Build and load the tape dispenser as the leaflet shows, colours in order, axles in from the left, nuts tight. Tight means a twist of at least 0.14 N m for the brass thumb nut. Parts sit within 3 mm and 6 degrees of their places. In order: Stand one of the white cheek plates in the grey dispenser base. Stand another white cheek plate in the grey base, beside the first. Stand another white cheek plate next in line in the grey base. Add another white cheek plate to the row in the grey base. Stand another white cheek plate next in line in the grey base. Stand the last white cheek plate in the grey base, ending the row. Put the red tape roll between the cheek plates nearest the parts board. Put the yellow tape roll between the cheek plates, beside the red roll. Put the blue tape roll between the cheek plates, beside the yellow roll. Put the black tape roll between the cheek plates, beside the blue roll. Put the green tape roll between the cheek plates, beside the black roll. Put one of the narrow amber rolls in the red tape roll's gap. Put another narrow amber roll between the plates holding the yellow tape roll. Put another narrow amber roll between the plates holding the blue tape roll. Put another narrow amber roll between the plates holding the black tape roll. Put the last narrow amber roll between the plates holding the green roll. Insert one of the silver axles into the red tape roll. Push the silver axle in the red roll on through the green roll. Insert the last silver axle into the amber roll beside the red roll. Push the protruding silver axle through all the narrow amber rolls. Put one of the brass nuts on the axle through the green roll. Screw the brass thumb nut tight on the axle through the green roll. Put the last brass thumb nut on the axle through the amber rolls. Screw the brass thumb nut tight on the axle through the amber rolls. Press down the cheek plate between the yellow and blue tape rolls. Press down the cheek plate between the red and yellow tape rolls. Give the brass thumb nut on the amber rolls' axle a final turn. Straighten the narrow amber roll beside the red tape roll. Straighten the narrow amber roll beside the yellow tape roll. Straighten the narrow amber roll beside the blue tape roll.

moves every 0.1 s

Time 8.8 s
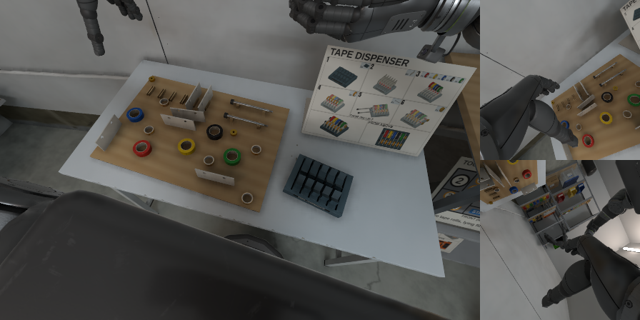C562 R538539346447485584416528452096t515488623i521606624m504606625r487607622l472604602e628542257 L444558351500600500467500405096t515512623i521394624m504394625r487393622l472396602e375526281 E519561

R565522523440531550500
R568533518440530552500
R571543512441531554500
R569550505445531553500
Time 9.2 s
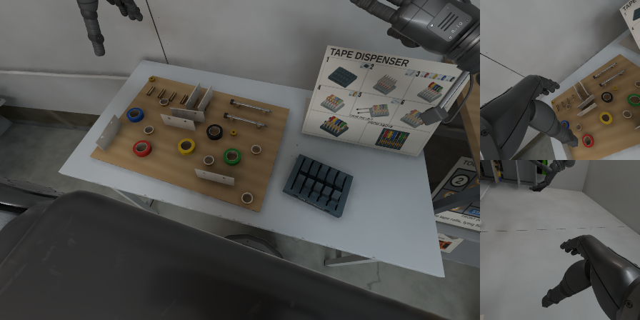C562 R567556354480539590422439510096t515488623i521606624m504606625r487607622l472604602e633550243 L444558351500600500467500406096t515512623i521394624m504394625r487393622l472396602e375526281 E519561

R569557499449533551500
R570563495454535545500
R569567491460535533500e503513477
R568571486463532521500e502513481
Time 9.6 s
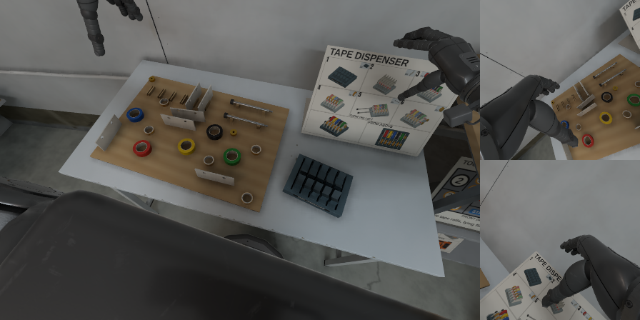C562 R596584350483578560486438577096t515488623i521606624m504606625r487607622l472604602e636555231 L444557351500600500467500406096t515512623i521394624m504394625r487393622l472396602e375526281 E519561

R561571479465526510500e500514488
R555572471465520504500e499514491
R543567462466512501500e499512493
R532562454466506502500e499511493
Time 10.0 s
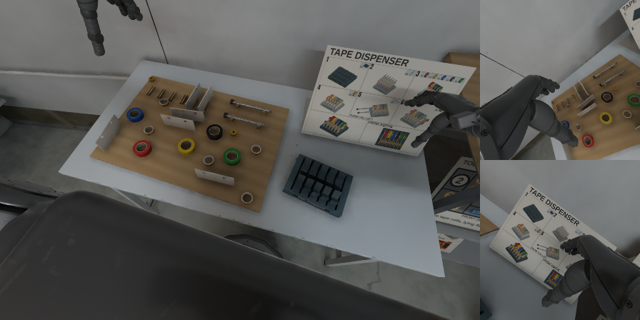C562 R617614334487597518511483598096t515488623i521606624m504606625r487607622l472604602e636560226 L444557351500600500467500406096t515512623i521394624m504394625r487393622l472396602e375525281 E519561

R520554449467502505500e499510493
R510543448470498508500e498511494
R503534449472495511500e498511495
R497525451475493513500e499507495
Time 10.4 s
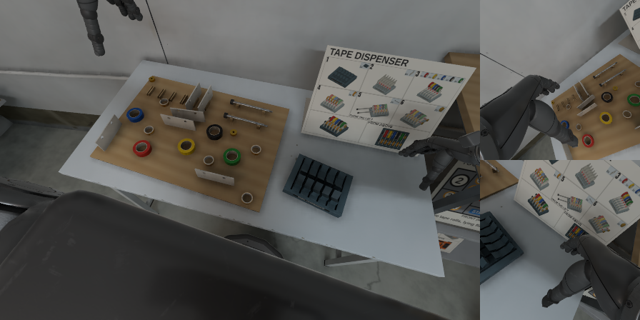C562 R620632311474594476507526596096t515488623i521606624m504606625r487607622l472604602e635565223 L444557351500600500467500406096t515512623i521394624m504394625r487393622l472396602e375525281 E519561

R493516455480492514500e499507495
R492510459483492514500e499506495
R492505465486492514500e498507495
R492501470489493514500
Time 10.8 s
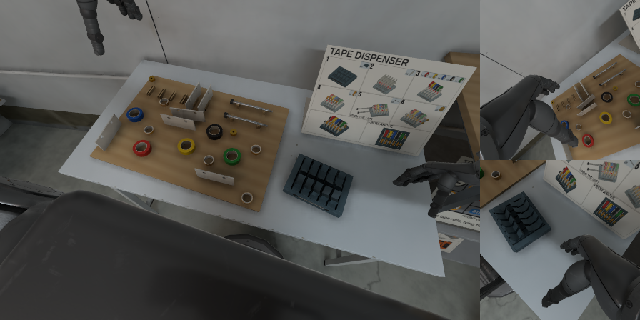C562 R616635294461579453488547588096t515488623i521606624m504606625r487607622l472604602e635568221 L444557351500600500467500405096t515512623i521394624m504394625r487393622l472396602e375526281 E519561

R493498475492494513500
R495497479494494511500
R495497484495495510500
R496497489497497507500
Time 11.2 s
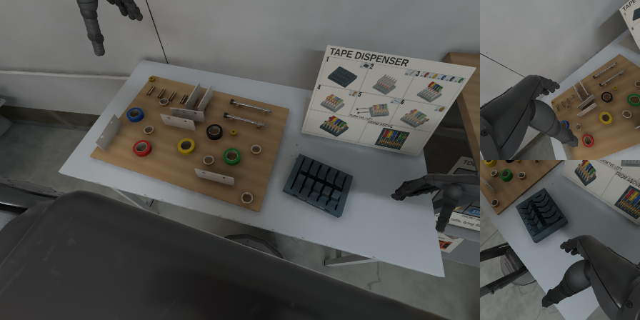C562 R613634285453568443474551582096t515488623i521606624m504606625r487607622l472604602e634569219 L444557351500600500467500406096t515512623i521394624m504394625r487393622l472396602e375526281 E519561

R498498493498498505500
R499498496
hold
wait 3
Li501500500r500507501l500501500
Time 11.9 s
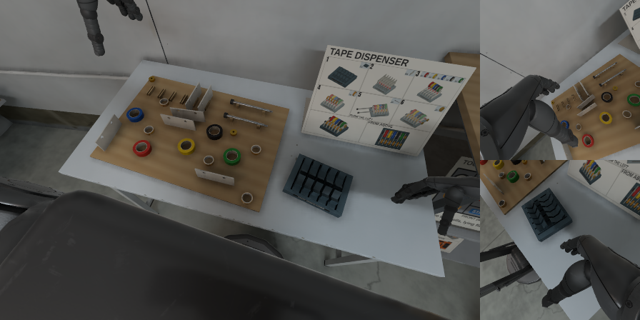C562 R612633284452566442472551581096t515488623i521606624m504606625r487607622l472604602e634569219 L444557351500600500467500406096t515512623i521394624m504394625r487393622l472396602e375526281 E519561

Li502500500m501500500r500533498l502518507
Lm502500500r502561474l505549500
Li502500500r502554453l507562474
Lr504530452l505543455
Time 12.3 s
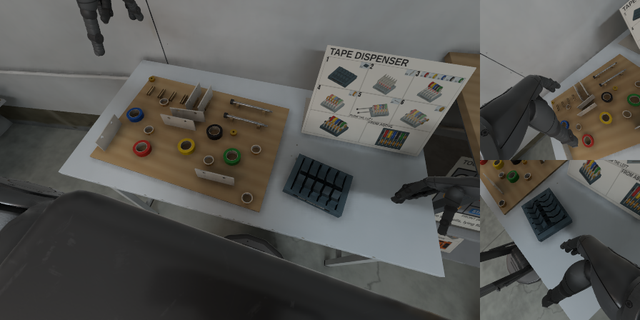C562 R612633284452566442472551581096t515488623i521606624m504606625r487607622l472604602e634569219 L444557351500600500467500405096t515512623i523395624m506394625r489454597l475446601e375526281 E519561

Lr502507473l503514462
Lr500501492l501500480
Lr500500495
L500504501t500495501i500508501m500505500l501500496
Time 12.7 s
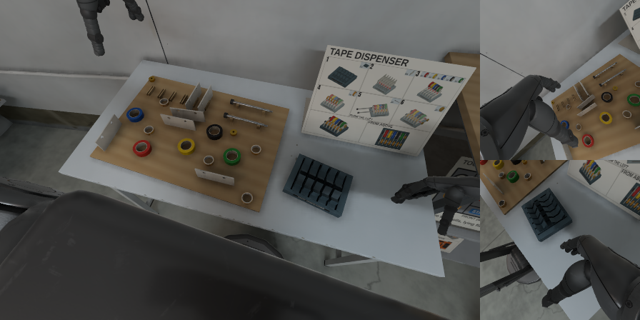C562 R612633284452566442472551581096t515488623i521606624m504606625r487607622l472604602e634569219 L444557351500600500467500406096t515512623i524395624m506394625r490460570l479461561e375526281 E519561

L501514504501499500500t500490501i500514501m500511500
L503530508503499500500t500488501i500514500m500512500
L504547512505498500500t500487500i500511500m500512500
L504556514505497499500t500488500i500512500m500512500e498526508
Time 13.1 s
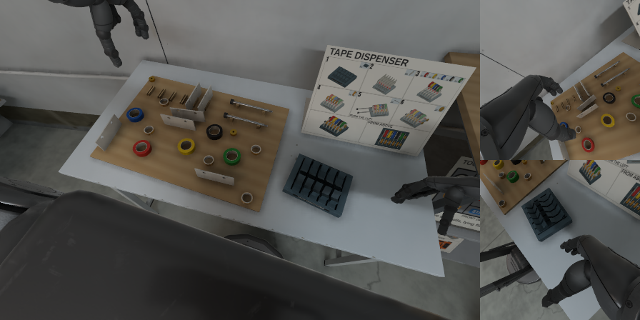C562 R612633284452566442472551581096t515488623i521606624m504606625r487607622l472604602e634569219 L445569354500600504469504405075t515499624i524411625m506407625r490460567l479461559e374533283 E519561

L503554514505497499500t500487500i500513500m500512500e500521507
Re500500500 L502551514504498500500t500487500i500512500m500512500e500546511
L501549515t500488500i500512500m500512500e504576513
L499552518500499500500t500490500i500512500m500512500e508574510
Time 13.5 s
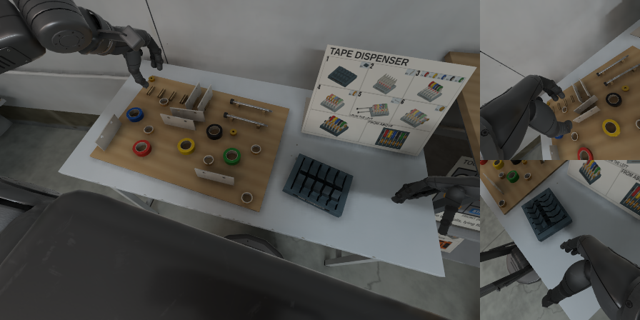C562 R612633284452566442472551581096t515488623i521606624m504606625r487607622l472604602e634569219 L446591360501600509472509404044t515483624i524427625m506422625r490460567l479461559e374553288 E519561

L497554520498499500500t500491500i500505500m500512500e511553507
L496558522497499501500t500491500i500505500m500505500
L496560523497499501500t500497500m500505500
L496561523497499500500t500496500
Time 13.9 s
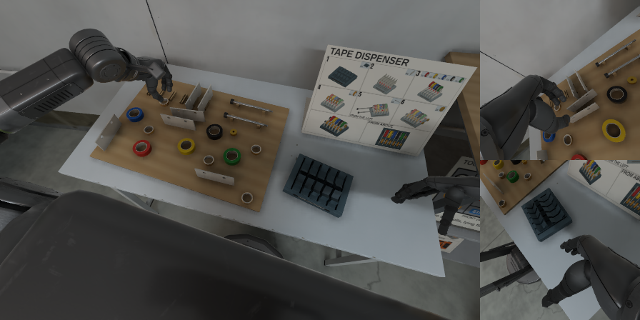C562 R612633284452566442472551581096t515488623i521606624m504606625r487607622l472604602e634569219 L445615369500600504473504404025t515474624i524435626m506433625r490460567l479461559e380574290 E519561

L495560522497499500500t500495499i499503499m500504499r500499499
L495557519498499500500t500499500i499500500m500501500
L496549514499499501500t500499500i500499500
L497534508
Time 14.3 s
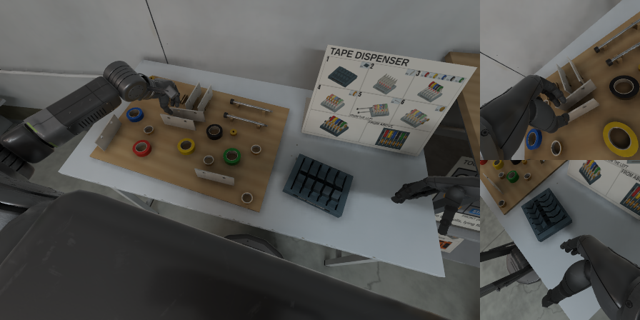C562 R612633284452566442472551581096t515488623i521606624m504606625r487607622l472604602e634569219 L444639376500600500474500403021t515471624i523436625m506435625r490460566l479461559e387587291 E519561

L498518503500500500500
L499506501
hold
L500499500
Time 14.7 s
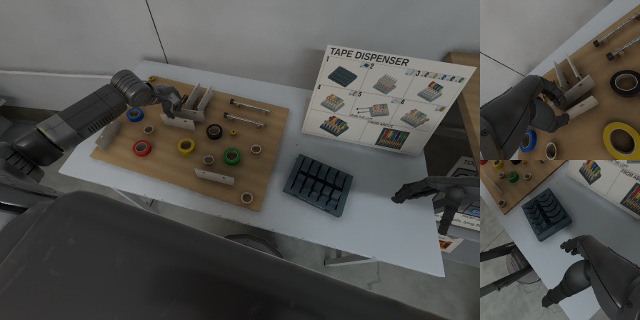C562 R612633284452566442472551581096t515488623i521606624m504606625r487607622l472604602e634569219 L443644377500600500474500403021t515471624i524435625m506435625r490460566l479461559e389590291 E519561

hold
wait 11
L499509500t500495500i500505500m500505500
L498519500
L499522500i500505500m500505500
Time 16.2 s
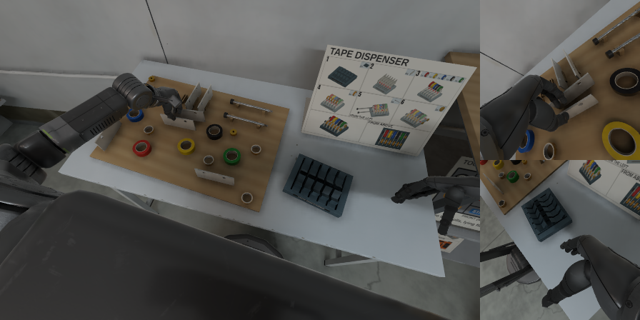C562 R612633284452566442472551581096t515488623i521606624m504606625r487607622l472604602e634569219 L443648377500600500474500403014t515468624i524439625m506439626r490459566l479461559e389591291 E519561

L499517500t500496500i500505500m500505500
L499509500t500496500i500505500m500505500
Lt500496500i500505500m500506500
L500499500t500496500i500506500m500506500
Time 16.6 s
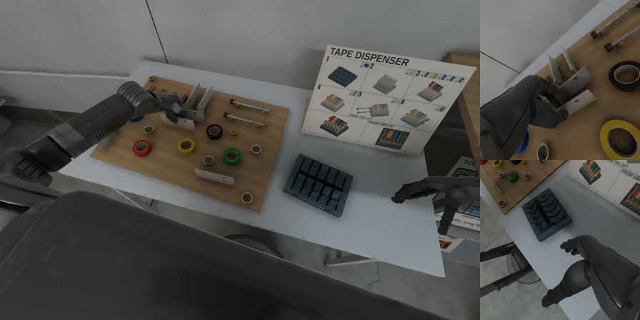C562 R612633284452566442472551581096t515488623i521606624m504606625r487607622l472604602e634569219 L443653377500600500474500403003t515463624i524444626m506445626r490459566l479461559e391593290 E519561

Lt500496500i500505500
Lt500496499i499502499m500502499
Lt501490496i499503498m500503497r500500498l500500498
Lt502484494i498505497m500506496r500500497
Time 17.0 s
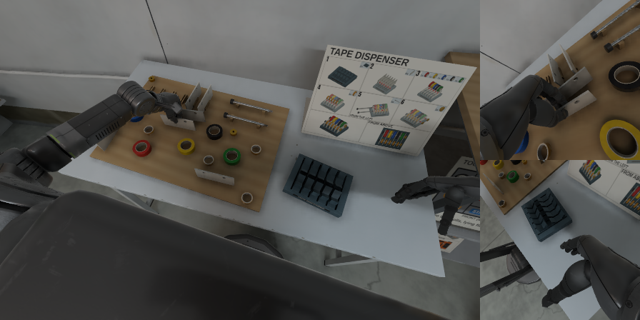C562 R612633284452566442472551581096t515488623i521606624m504606625r487607622l472604602e634569219 L443653377500600500474500403001t515462625i524446626m506447626r490459565l479461559e391593290 E519561

Lt501485494i498507497m500507496l500500497
Li498508497m499508496r500500497
L500498500t501486495r500500497l501499498
L500491500r500500497l501499498
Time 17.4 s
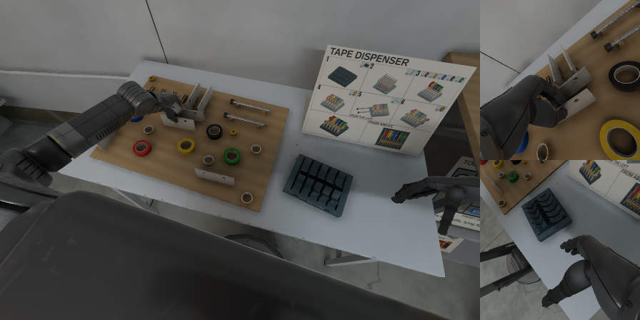C562 R612633284452566442472551581096t515488623i521606624m504606625r487607622l472604602e634569219 L443653377500600500474500403000t515461624i523446625m506447625r490460562l479460556e391593290 E519561

L500480500r500500497l500499498
L500466500
L502457499499501500500r500499497l500500498
L514460493500507500500
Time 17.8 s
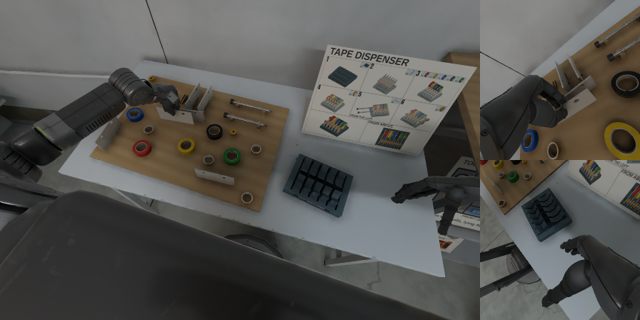C562 R612633284452566442472551581096t515488623i521606624m504606625r487607622l472604602e634569219 L443640377500600500474500404000t515461624i523446625m505447625r490459559l479459553e388588292 E519561

L529469486500514500500l500499498
L546483477500522500500r499499499
L559493472500529500500
L566499468501532500500
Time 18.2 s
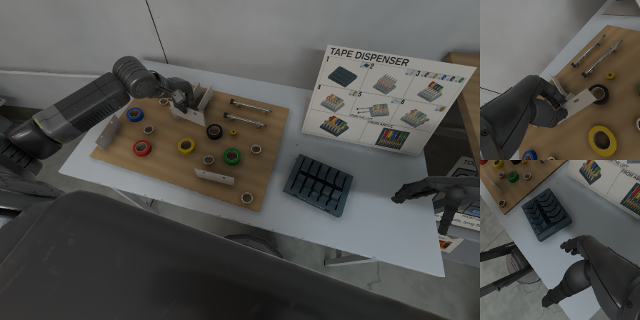C562 R612633284452566442472551581096t515488623i521606624m504606625r487607622l472604602e634569219 L460632369500600501447500415000t515461624i523446625m505447625r490458557l478458552e390588295 E519561

L567498468501532500500r500499499l500500499
L567499467501532500500
R500499500 L567499468501532500500
L566499468500532500500
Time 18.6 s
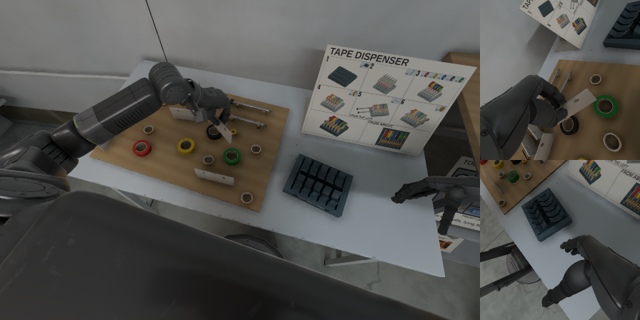C562 R612633284452566442472551581096t515488623i521606624m504606625r487607622l472604602e634569219 L488632355499600503414501448000t515461624i523446625m505447625r490457556l478458551e401595303 E519561

L566498469500532500500
L566498468501532500500
L566498468501532500500
L565498468501532500500
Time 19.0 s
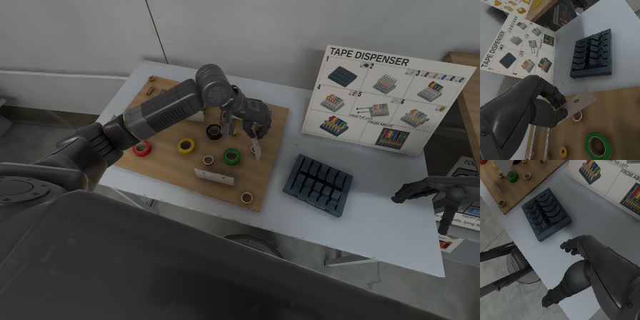C562 R612633284452566442471551581096t515488623i521606624m504606625r487607622l472604602e634569219 L516632342500600504400500492000t515461624i523446625m505447625r490457556l478458551e422600312 E519561

L565499469501532500500
L563500469501530500500
L559501471500529499500
L542509479500521499500
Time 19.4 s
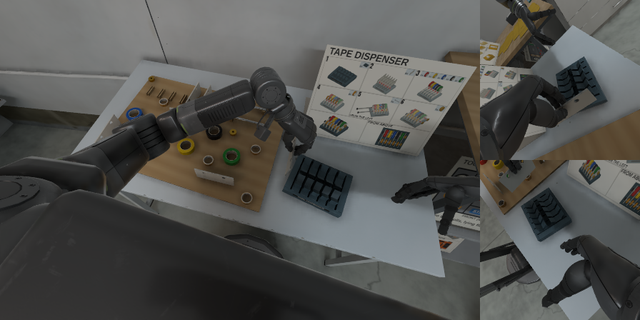C562 R612633284452566442471551581096t515488623i521606624m504606625r487607622l472604602e634569219 L543632329501600504407499536000t515461624i523446625m505447625r490457556l478458551e448600319 E519561

L525517487500513499500
L509519494
L501514498
L498508499501500500500
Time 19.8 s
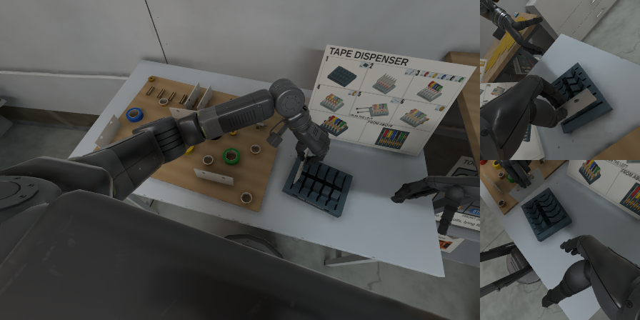C562 R612633284452566442471551581096t515488623i521606624m504606625r487607622l472604602e634569219 L549639325502600504412500547000t515461624i523446625m505447625r490457556l478458551e455601317 E519561

hold
hold
hold
L499499500
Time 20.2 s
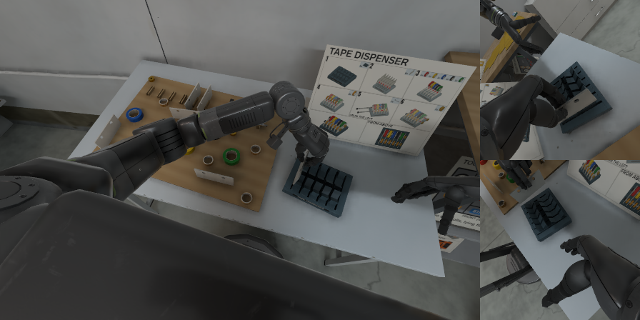C562 R612633284452566442471551581096t515488623i521606624m504606625r487607622l472604602e634569219 L549640325502600505412499547000t515461624i523446625m505447625r490457556l478458551e455602317 E519561

hold
L498500500498501498500
L498501501496504494500
L498504502495504494500
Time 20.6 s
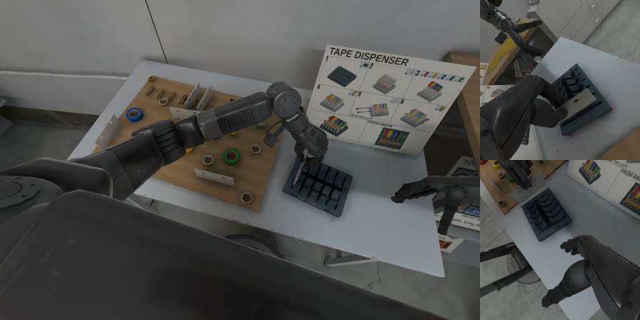C562 R612633284452566442471551581096t515488623i521606624m504606625r487607622l472604602e634569219 L549641326507600501414505550000t515461624i523446625m505447625r490457556l478458551e454602317 E519561

L498505501497503496500
L499505500
L500504499
L500504499
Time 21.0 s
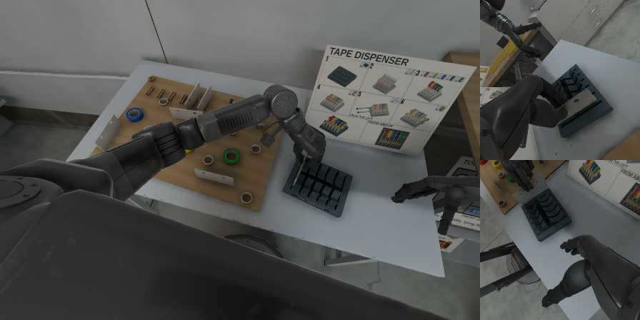C562 R612633284452566442471551581096t515488623i521606624m504606625r487607622l472604602e634569219 L550643326509600499415508551000t515461624i523446625m505447625r490457556l478458551e454603316 E519561

L497504500
L496503500
L498503500501500500500
L500504499t500486495m500507497
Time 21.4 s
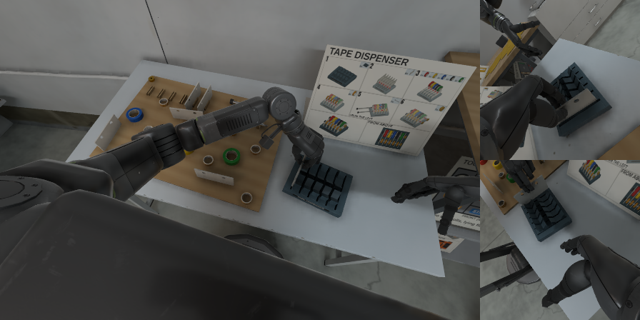C562 R612633284452566442471551581096t515488623i521606624m504606625r487607622l472604602e634569219 L549645326509600500415508552000t515461624i523446625m505447625r490457556l478458551e454604315 E519561

L500505498
L499503499
L499501499
hold
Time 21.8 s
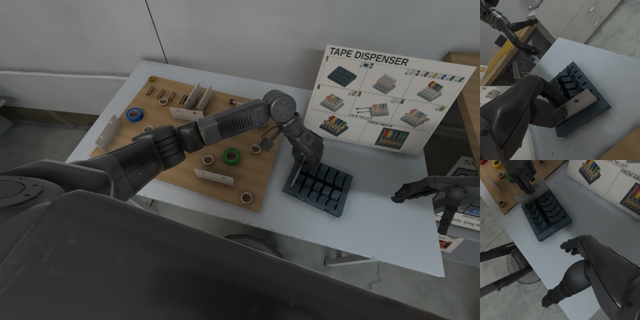C562 R612633284452566442471551581096t515488623i521606624m504606625r487607622l472604602e634569219 L549647326509600500415508552000t515461624i523447625m506447626r490457556l478458551e454605315 E519561

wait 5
L498498500
hold
hold
L499499499
L499499499501499499500
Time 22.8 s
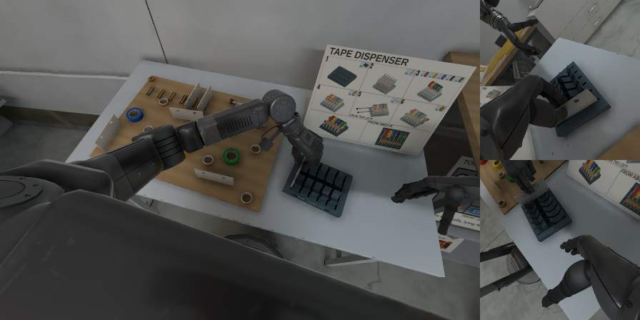C562 R612633284452566442471551581096t515488623i521606624m504606625r487607622l472604602e634569219 L549646326509600500415508552000t515461624i523447625m506447626r490457556l478458551e454605315 E519561

L499499498503498496500
L499499497504497494500
L498501497504498496500
L499501498
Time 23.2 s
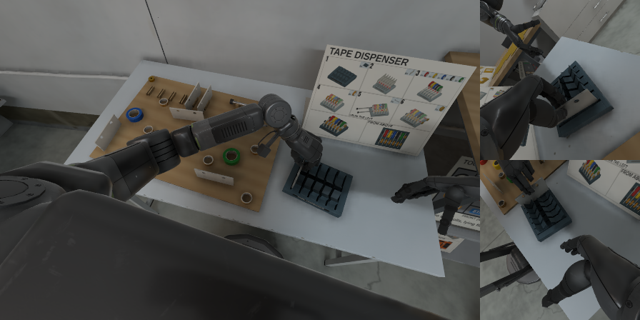C562 R612633284452566442471551581096t515488623i521606624m504606625r487607622l472604602e634569219 L549646325514599505414510549000t515461624i523447625m506447626r490457556l478458551e450607313 E519561

L501502499502500503500
L502501499503500505500
L503500498504500506500
L502500498503500505500
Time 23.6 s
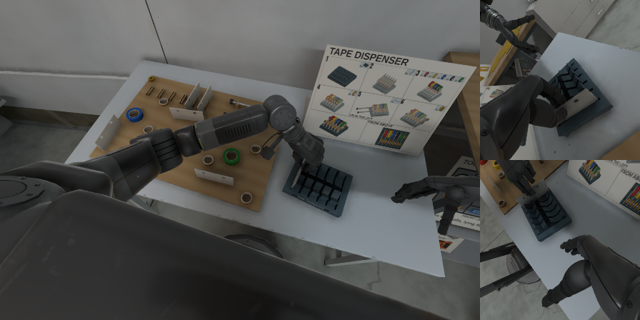C562 R612633284452566442471551581096t515488623i521606624m504606625r487607622l472604602e634569219 L550647325509599509413503550000t515461624i523447625m506447626r490457556l478458551e453606314 E519561

L501500499503500505500
L501500498503500505500
L501500498502500504500
L500500498
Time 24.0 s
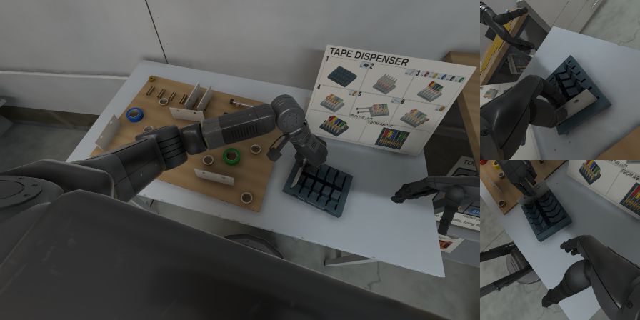C562 R612633284452566442471551581096t515488623i521606624m504606625r487607622l472604602e634569219 L551648325502599513413495549000t515461624i523447625m506447625r490457556l478458551e456604315 E519561

L496500498498500496500
L493500498495500491500
L492501498495500491500t502484494i499506498m500507496
L493501499496500494500
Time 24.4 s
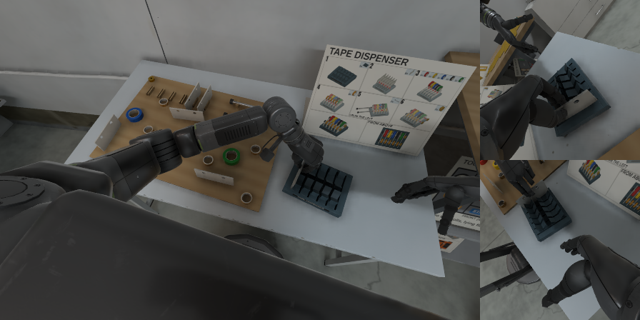C562 R612633284452566442471551581096t515488623i521606624m504606625r487607622l472604602e634569219 L549648324510599508413505549000t515461624i523447625m506447626r490457556l478458551e451606313 E519561

L497501500495500499500
L500502502493500502500
L502503503493500503500
L501503503495500503500
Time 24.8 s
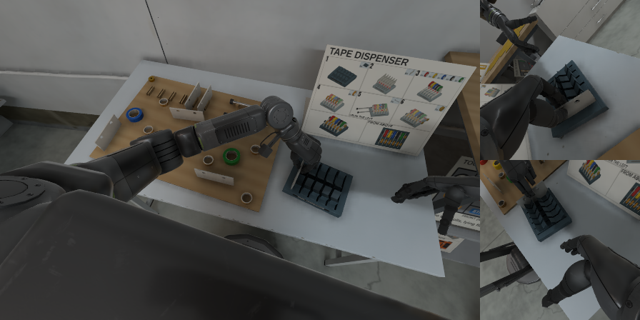C562 R612633284452566442471551581096t515488623i521606624m504606625r487607622l472604602e634569219 L549650324509600499413508549000t515461624i524447626m507447625r490457556l478458551e453606313 E519561

L500503502497500502500
L499502501498500501500
hold
L499499500
